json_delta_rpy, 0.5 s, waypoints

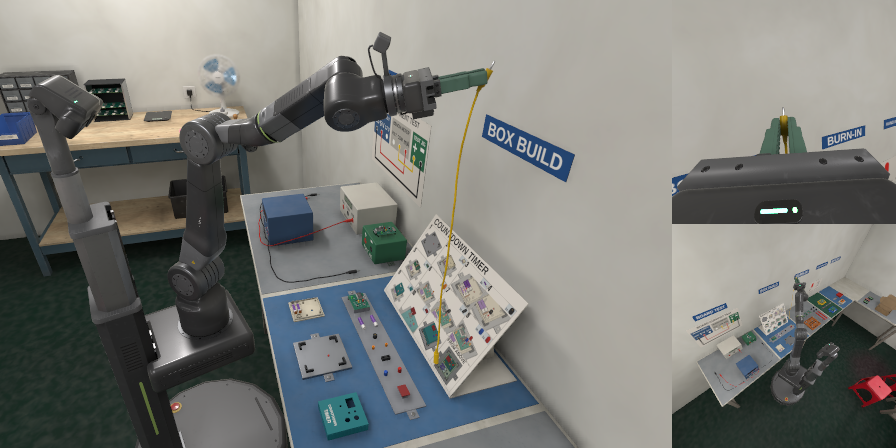R 465 -542 1585, 76 -61 24, -63 -78 0, 11. Base. Camera -101 -1027 1715, 45 74 -50, 86 -52 1

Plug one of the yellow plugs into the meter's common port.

{"arm": {"position": {"x": -0.3, "y": 0.3, "z": 0.2}, "grip": 0.00}, "base": {"forward": 0.1, "left": 0.0, "turn_left": 0.0}}
